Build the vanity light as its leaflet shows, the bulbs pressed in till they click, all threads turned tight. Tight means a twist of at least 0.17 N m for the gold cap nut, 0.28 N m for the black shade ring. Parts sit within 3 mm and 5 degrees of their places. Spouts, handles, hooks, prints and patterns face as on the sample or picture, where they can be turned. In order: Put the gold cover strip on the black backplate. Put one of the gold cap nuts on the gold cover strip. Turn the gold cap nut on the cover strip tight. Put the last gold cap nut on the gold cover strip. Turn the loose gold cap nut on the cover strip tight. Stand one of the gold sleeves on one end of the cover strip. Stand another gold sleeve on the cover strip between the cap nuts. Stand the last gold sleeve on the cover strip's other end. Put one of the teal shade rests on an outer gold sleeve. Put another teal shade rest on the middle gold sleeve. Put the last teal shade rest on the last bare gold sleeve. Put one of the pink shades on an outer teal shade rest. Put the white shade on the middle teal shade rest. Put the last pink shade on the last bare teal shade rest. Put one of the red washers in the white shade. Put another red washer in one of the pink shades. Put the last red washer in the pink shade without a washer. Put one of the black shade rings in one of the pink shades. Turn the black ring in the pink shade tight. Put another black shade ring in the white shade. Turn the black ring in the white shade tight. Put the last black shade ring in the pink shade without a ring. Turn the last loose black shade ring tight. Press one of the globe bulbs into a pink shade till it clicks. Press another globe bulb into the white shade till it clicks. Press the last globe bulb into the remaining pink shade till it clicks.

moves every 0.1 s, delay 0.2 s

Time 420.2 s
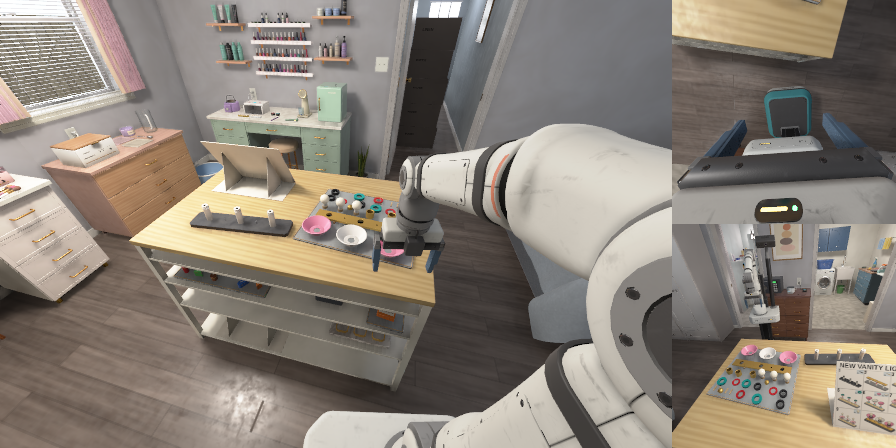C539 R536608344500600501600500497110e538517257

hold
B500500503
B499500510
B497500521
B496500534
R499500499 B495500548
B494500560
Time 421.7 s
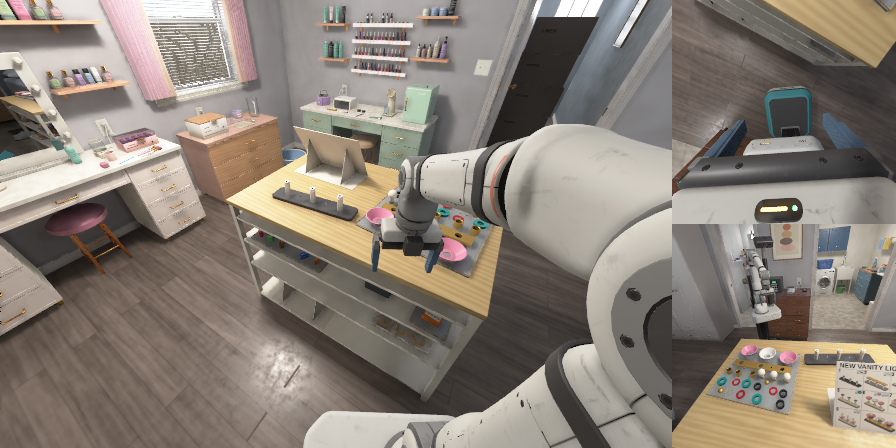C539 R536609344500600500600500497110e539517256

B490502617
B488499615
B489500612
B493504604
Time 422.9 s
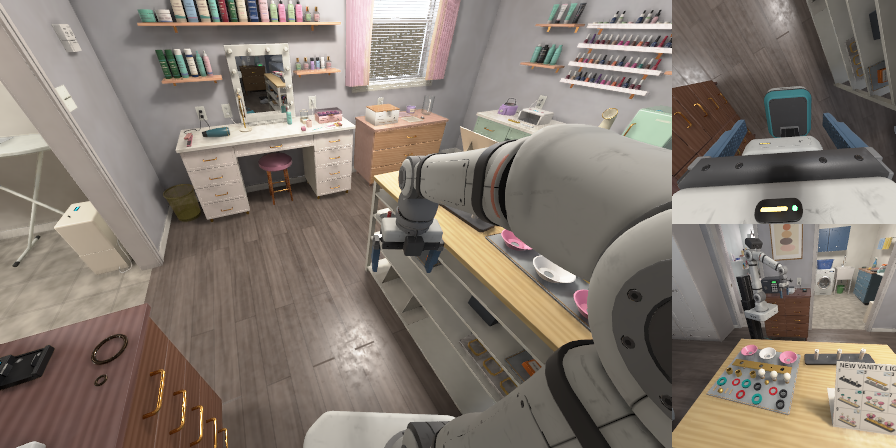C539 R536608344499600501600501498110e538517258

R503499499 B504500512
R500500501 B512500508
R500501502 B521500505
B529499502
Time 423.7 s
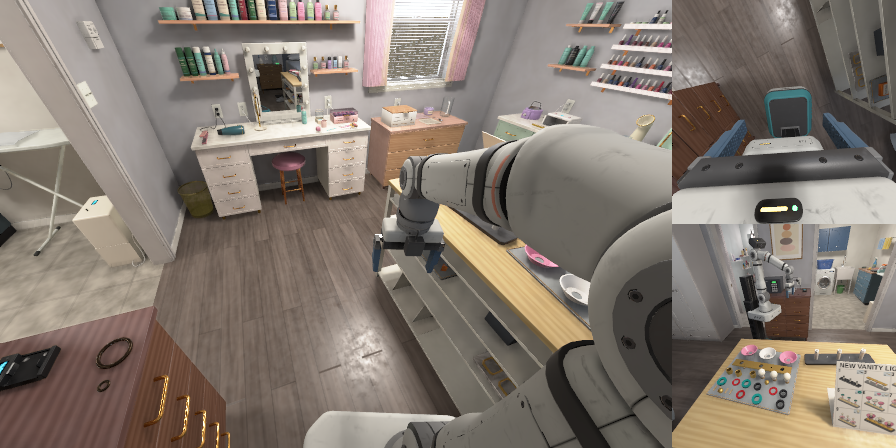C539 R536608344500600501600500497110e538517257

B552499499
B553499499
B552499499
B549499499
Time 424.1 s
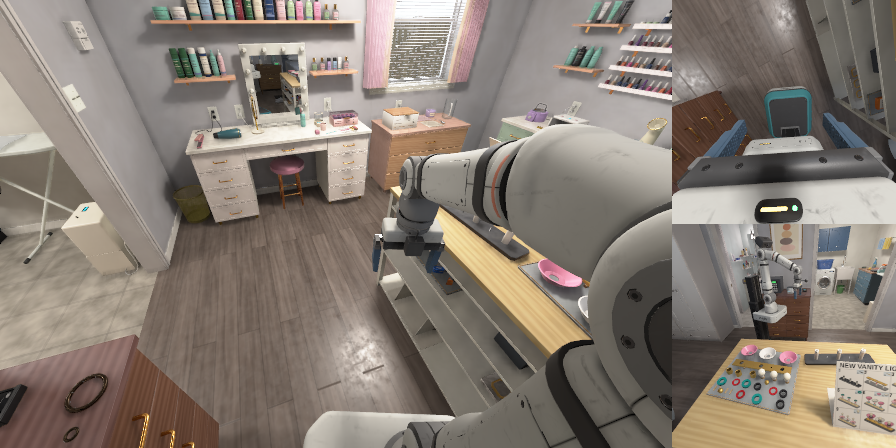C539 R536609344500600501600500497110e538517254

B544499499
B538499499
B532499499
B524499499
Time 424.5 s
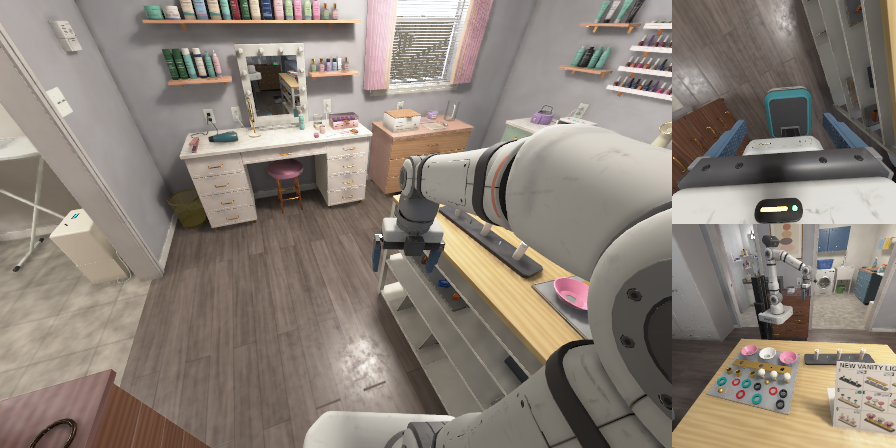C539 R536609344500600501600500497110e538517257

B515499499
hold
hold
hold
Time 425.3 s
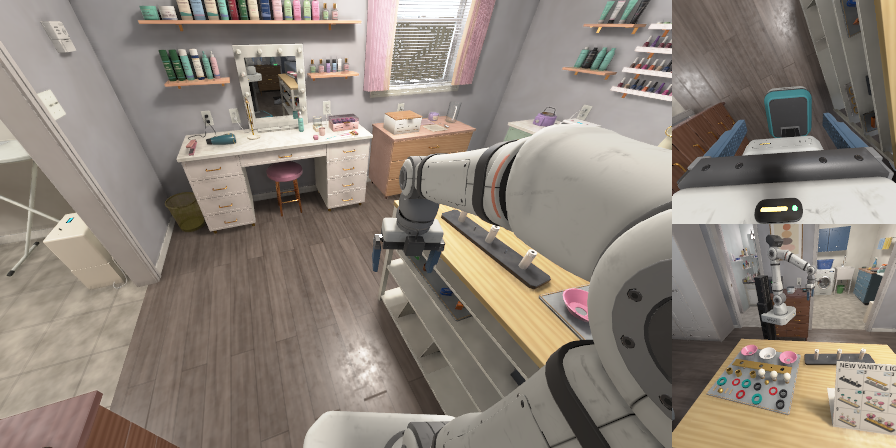C539 R536609344500600501600500497110e538517257

B510500461
R501500500 B513500451
B516499440
B518499430
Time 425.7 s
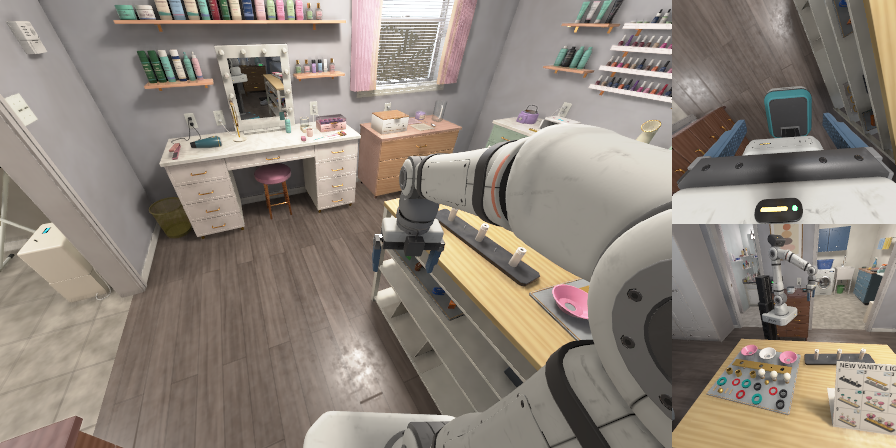C539 R536609344500600501600500497110e538517256

B520499422
R500500500 B523498413
B525497405
B524498398
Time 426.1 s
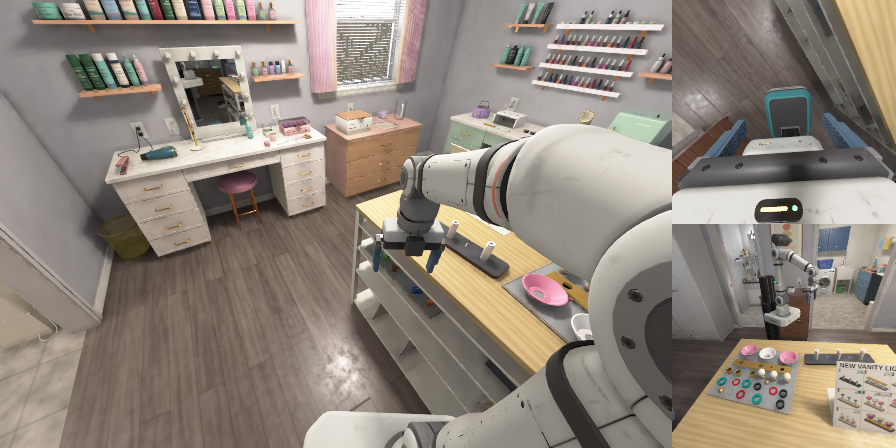C539 R537608344500600501600500497110e538517256

B525496392
B528493392
R504502503 B526496393
B526495391
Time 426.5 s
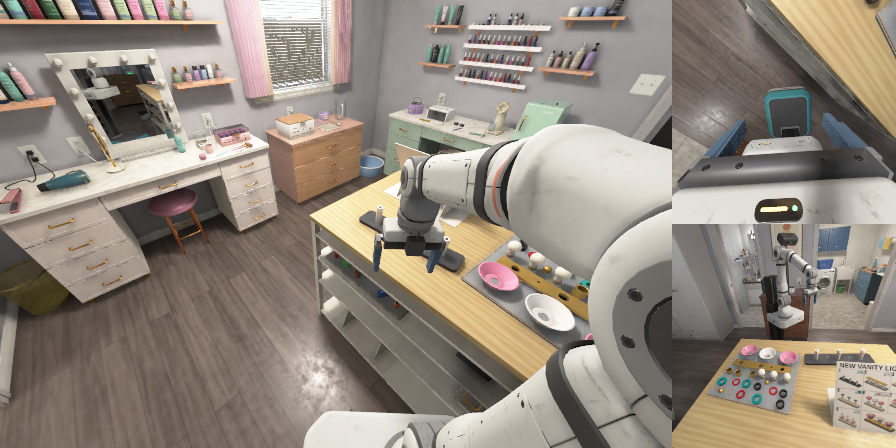C539 R537608344500600501600500497110e538517255

B530490403
B528494413
B526495413
B528490424
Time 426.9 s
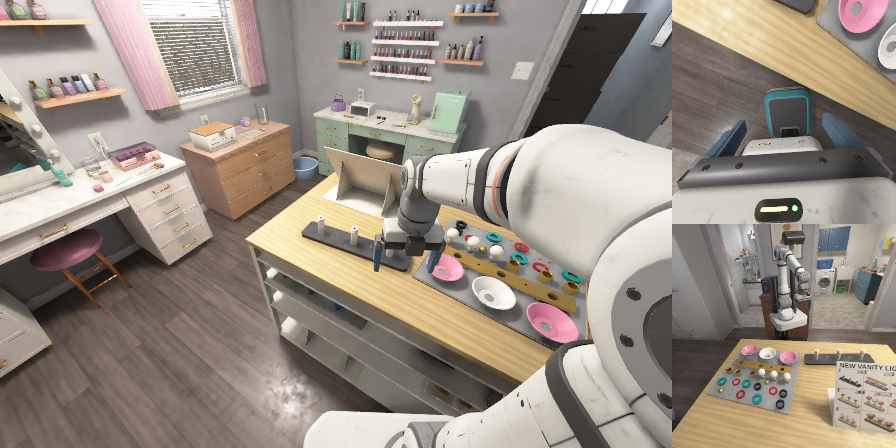C539 R537609344499600500600501497110e537517256

B524492428
R497499498 B520494429
B521489441
B518489445
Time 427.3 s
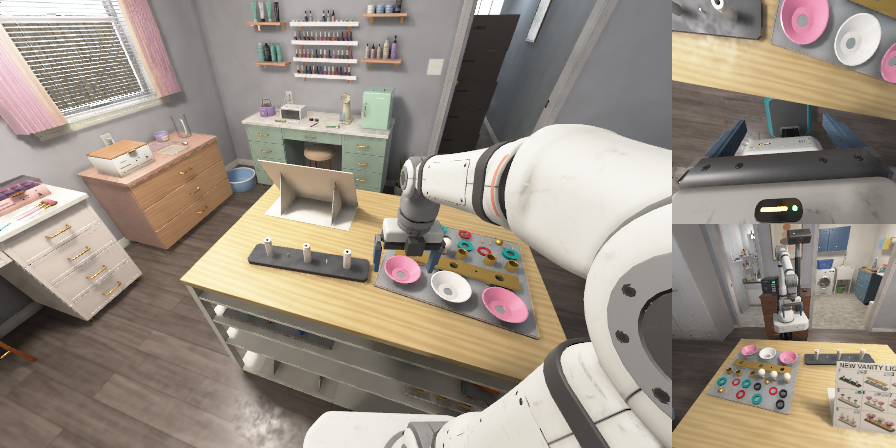C539 R538608344500600501600500497110e541517259

B514491447
B513488456
B511487464
R500500500 B508488465
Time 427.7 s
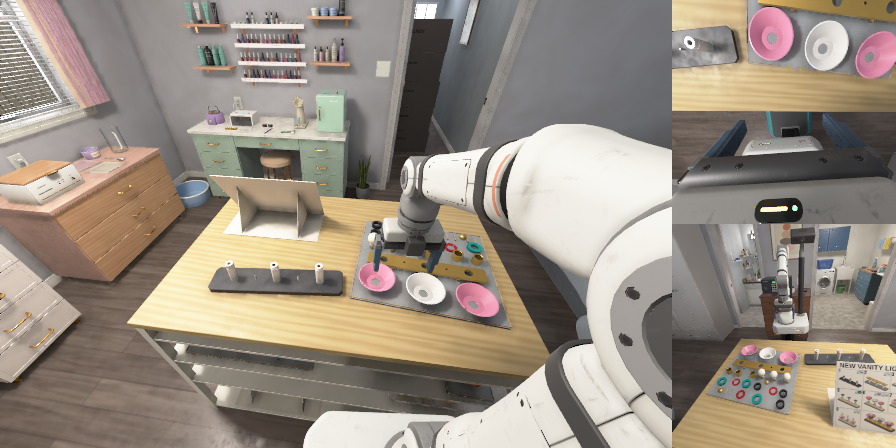C539 R537608344500600501600500497110e538517257

B506487472
B503486480
R500500499 B500486486
hold
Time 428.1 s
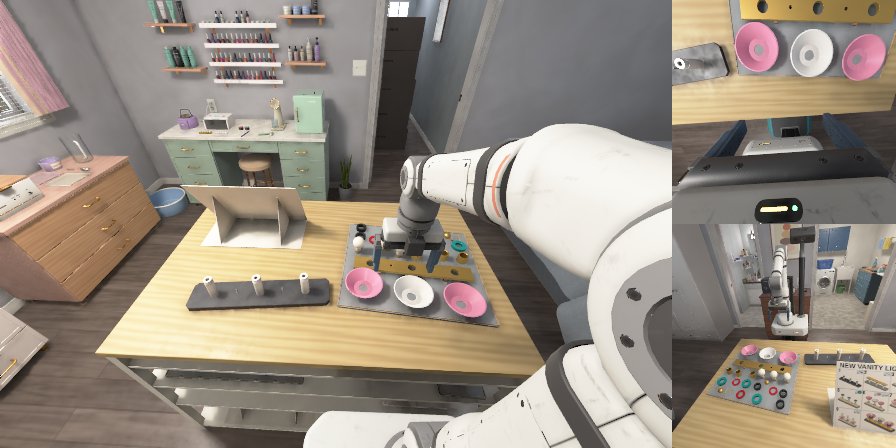C539 R537609344500600501600501497110e538517257

R499500500
hold
hold
hold
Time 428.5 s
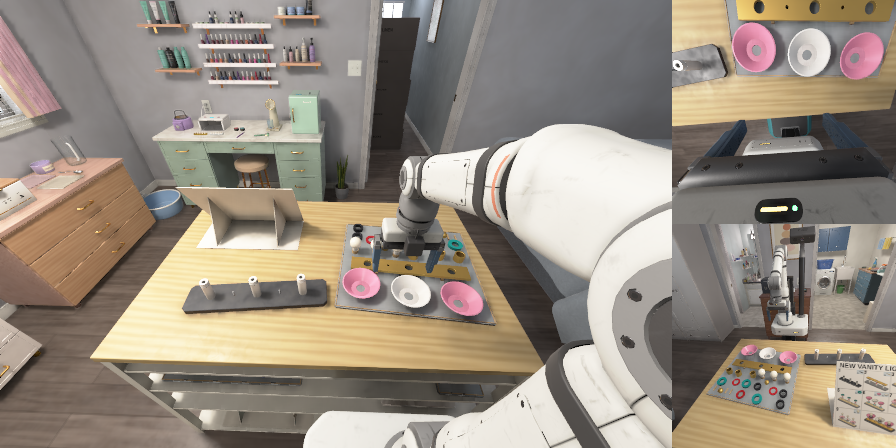C539 R536608344500600501600500497110e538517257

hold
R503500505 B500500500
R505500511500499500500
R507500514500496500500
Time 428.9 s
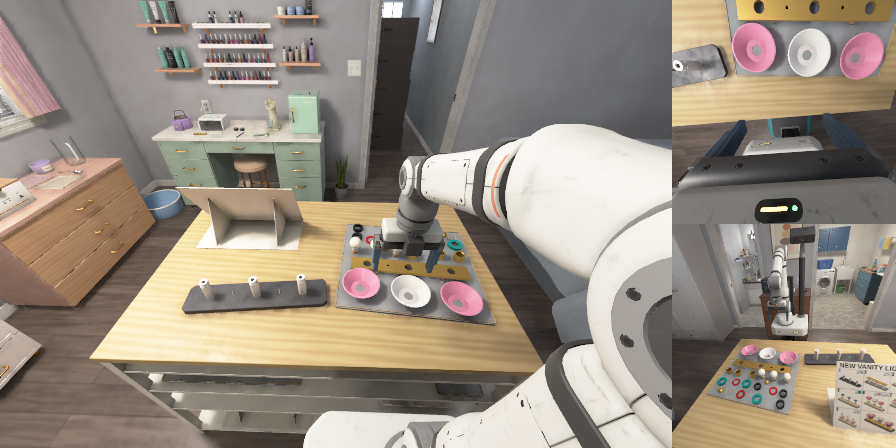C539 R537608345500600501600500497110e538517258

R507500514500492500464
R507500514500489500500
R507500514500489500500
R507500514500490500500
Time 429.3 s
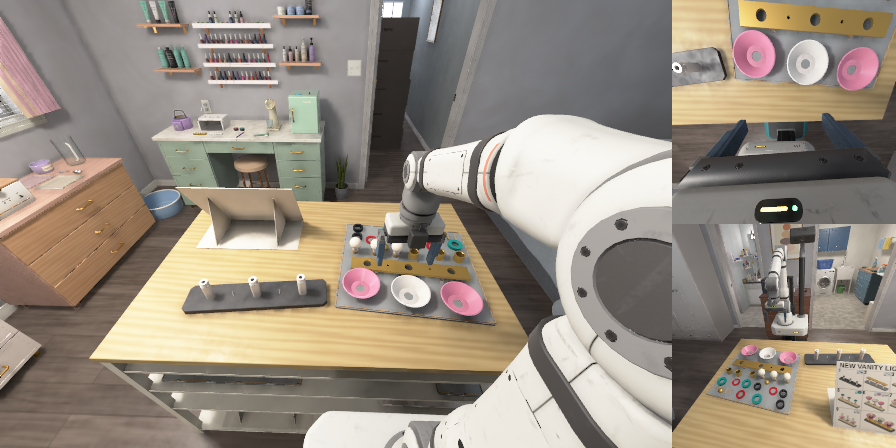C539 R540609351499600501600500508098e538517264

R507500514500490500500
R508500514500490500500
R509500517500490500500
R513503524500486500500
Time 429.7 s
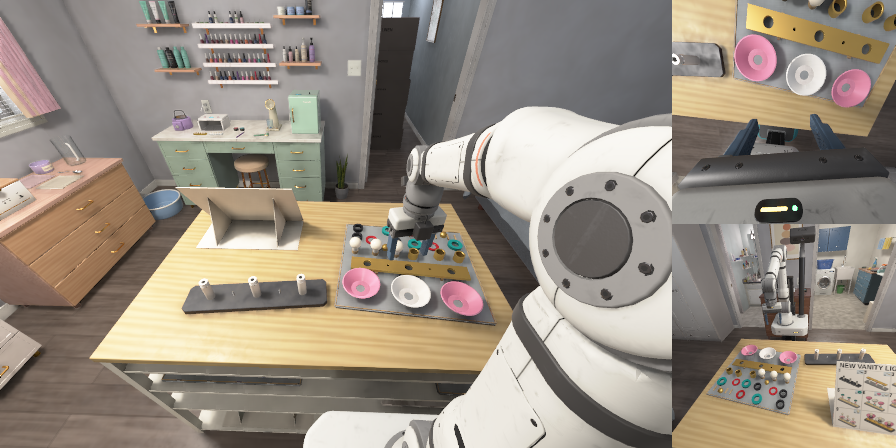C539 R542609356499600500598501521074e539517269

R517508533500479500500
R519518539500474500500
R519527539501471500500
R518535534501470500500
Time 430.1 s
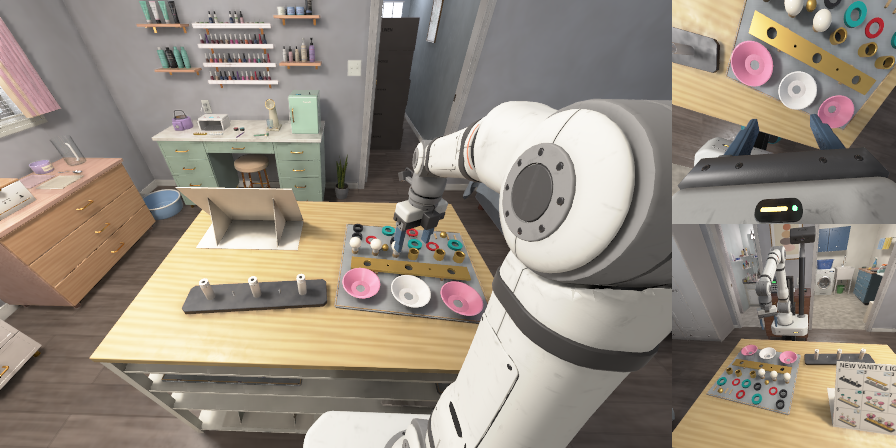C539 R549612370499600500587501549074e541520284

R516540529501470499500
R513544526500471499500
R512546524500472500500
R513546524501473500500
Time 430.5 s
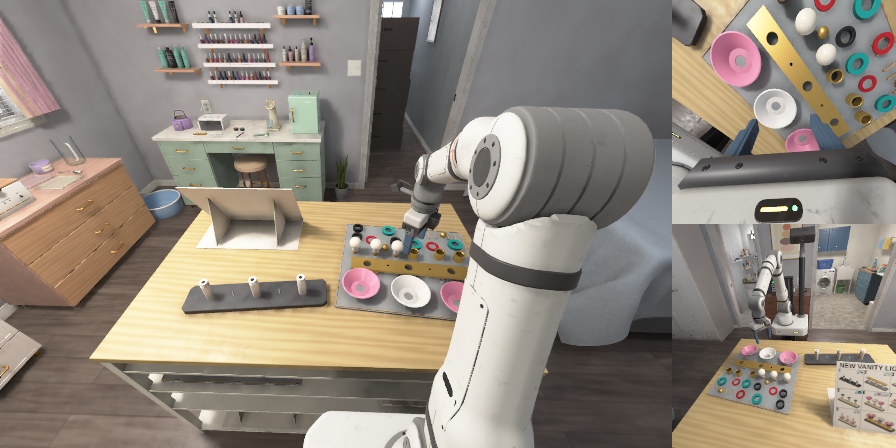C539 R556629383500600499558501581074e545526302

R512545523501474500500
R510539520501477500500
R508531516500481500500
R506519510501488500500
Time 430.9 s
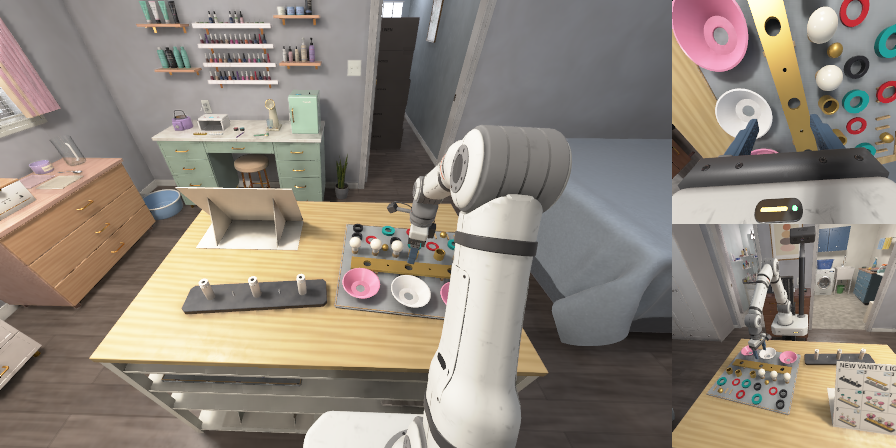C539 R560646392500600500528501596074e548533315

R503510505501494500500
hold
hold
hold
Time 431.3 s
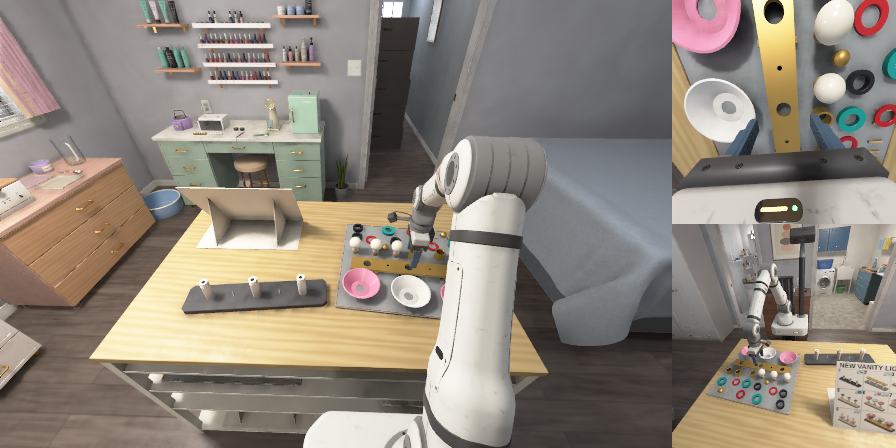C539 R563653396500600500512500599074e550539322

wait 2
R499512499
R499524499
R500530499
R500527500
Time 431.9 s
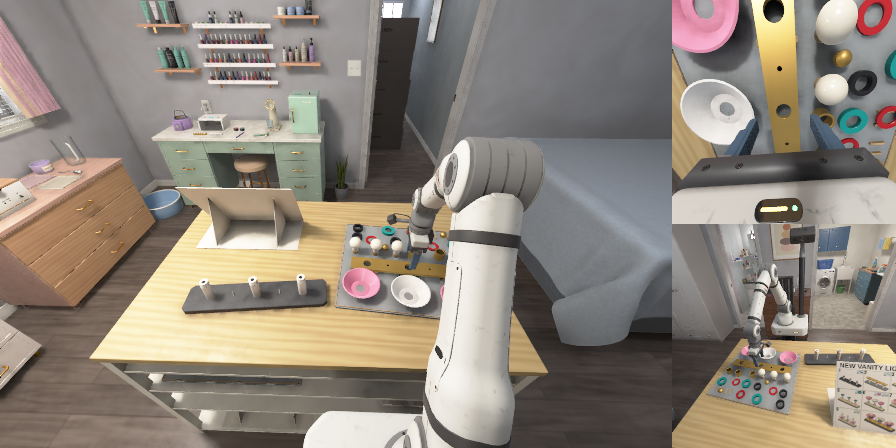C539 R562658396500600500512500599074e550541325

R500519499
R500511499
R500504500
R500501500
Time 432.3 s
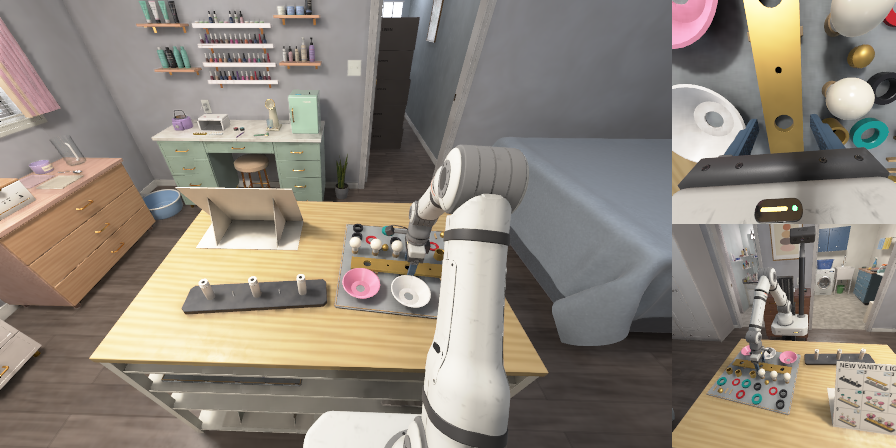C539 R562666395500600500513500599074e551544328

hold
R500500500500499500468
hold
hold
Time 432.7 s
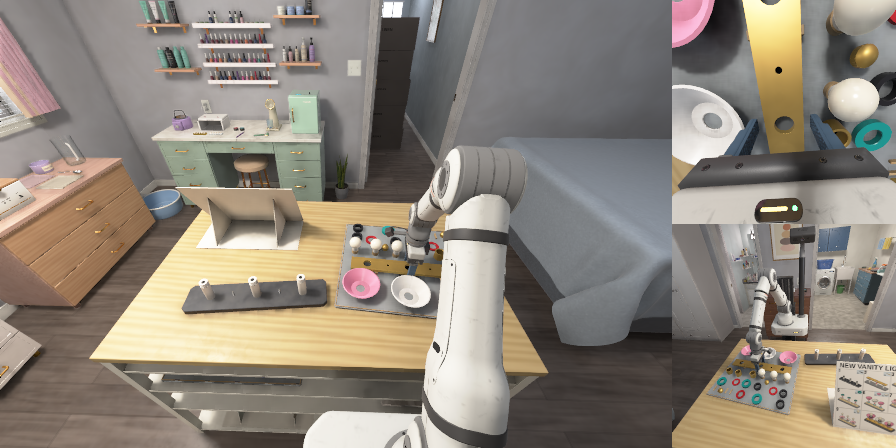C539 R562667396500600500512500599074e551545329

hold
hold
hold
hold
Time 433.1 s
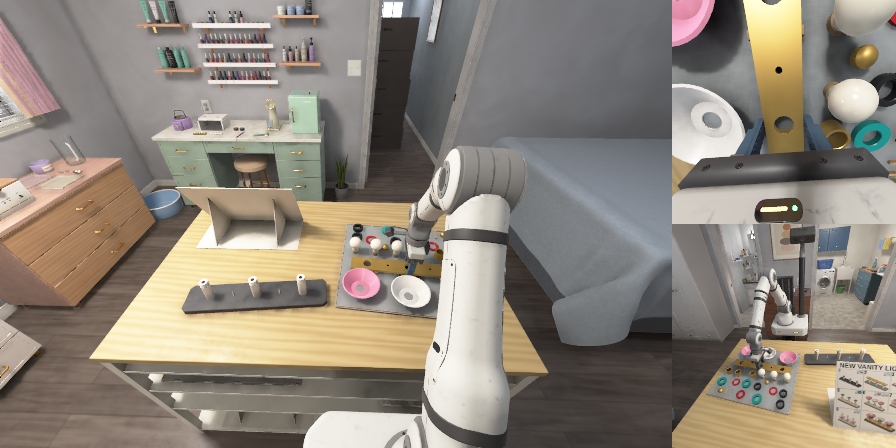C539 R562667396500600500512500599054e551545329

hold
R500488499
R499477499
R493470497
R485468494
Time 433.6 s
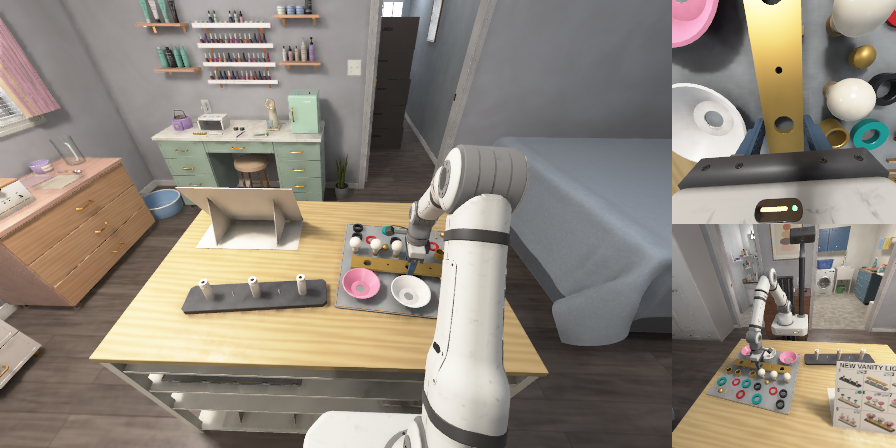C539 R562663395500600500512500599053e551543326

R474467489500498499500
R464467485
R456472481500498500500
R453477480499497501500
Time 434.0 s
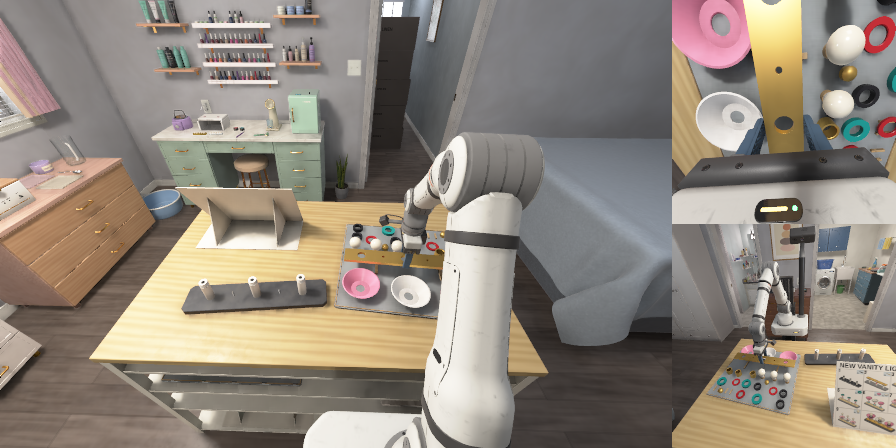C539 R554652392501600500510500599053e547537320

R452484479499497501500
R450489479500498500500
R449493478500498500500
R449494478500497500500
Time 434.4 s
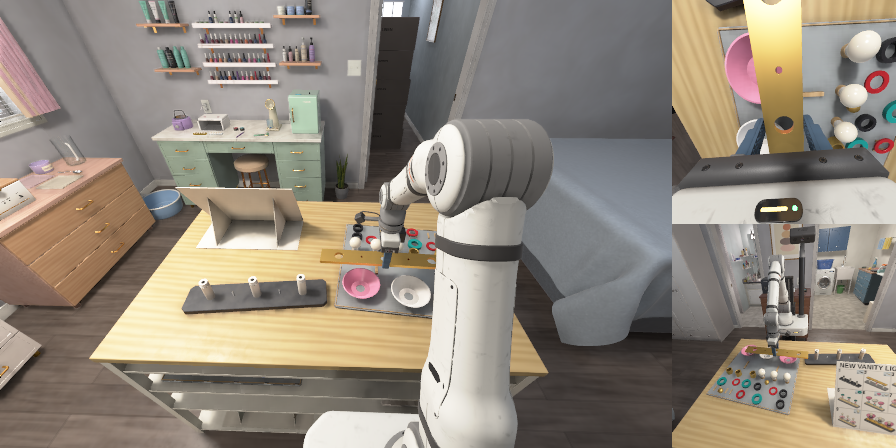C539 R534644383500600500507500600053e538530310

R449495478500497501500
R449495478500497501500
R449495478
R449495479500498500500
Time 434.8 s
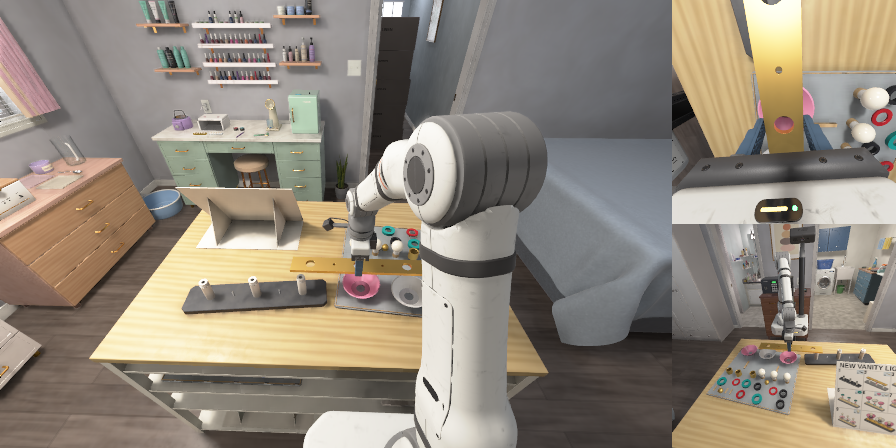C539 R513642374500600500504500600053e530527303

R449495478500497500500
R449495478
R449495478500498501500
R449495479500497501500
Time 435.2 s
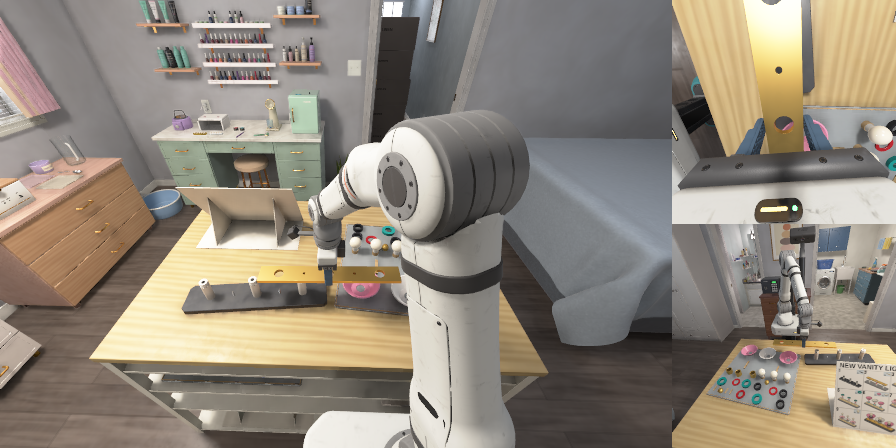C539 R491640364501600500500500600053e523525298

R449495479500497500500
R448495479500498500500
R448496478499498501500
R450496479499497501500
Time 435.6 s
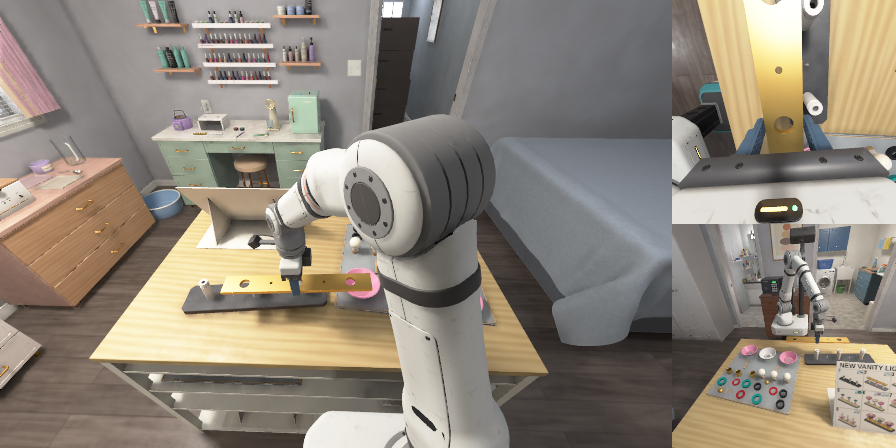C539 R470638355501600501497499600053e515526295

R456496482
R464496485500498500500
R476497490
R487497495
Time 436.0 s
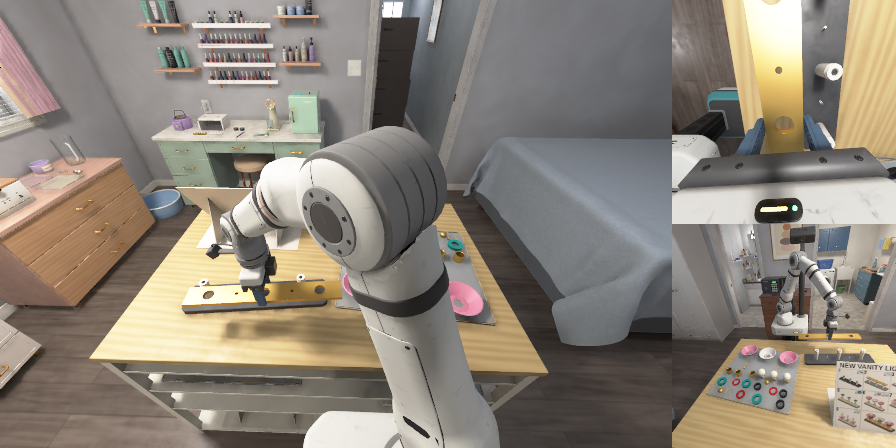C539 R450637346501600500494500600053e507528293

hold
hold
R500499500
hold
hold
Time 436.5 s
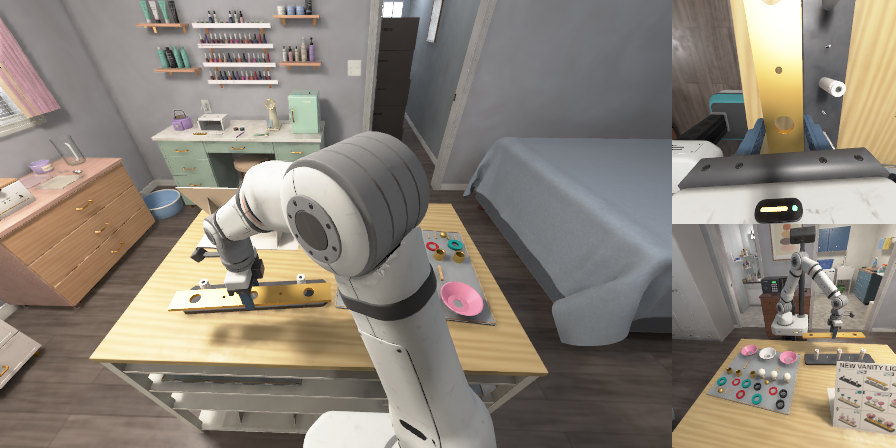C539 R445637344500600500493500600053e503529293

hold
R497500510
R492503521
R488506530
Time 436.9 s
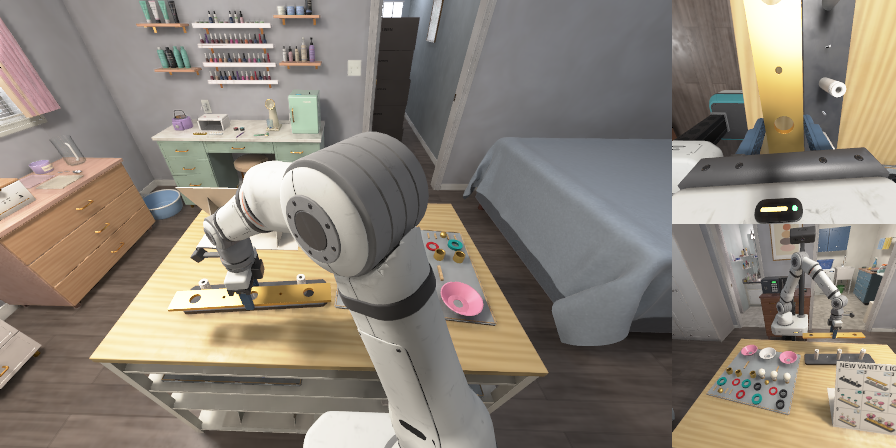C539 R444637346500600500493500600053e503529294

R487507532
R487506533
R488507533
R490511527
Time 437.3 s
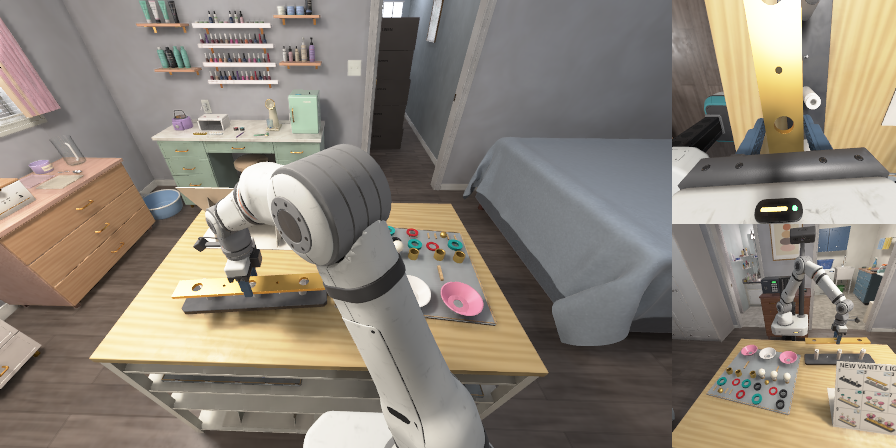C539 R440640357501600499493501600053e498534300

R493514519
R496514509
R499513503
R500510499
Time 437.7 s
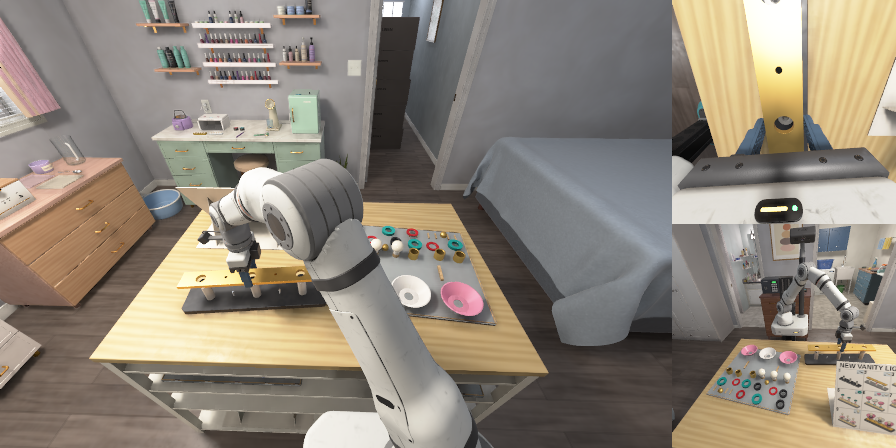C539 R436646368500600500493501600053e493542309

R501506499
R500502499
hold
R500498500
